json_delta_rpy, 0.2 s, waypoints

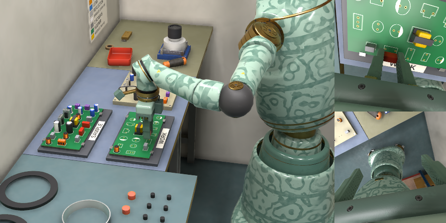R 402 -129 301, 0 0 -100, 0 -100 0, 110. L 381 489 39, 0 0 -100, 21 -98 0, 23. Base. Camera -228 1787 953, 33 -80 -51, -92 -39 1

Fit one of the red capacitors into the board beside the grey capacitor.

{"right": {"position": {"x": 0.2, "y": -0.1, "z": -0.1}}, "left": {"position": {"x": 0.5, "y": 0.1, "z": -8.0}, "grip": 0.00}, "base": {"forward": 0.1, "left": -0.1, "turn_left": 0.0}}
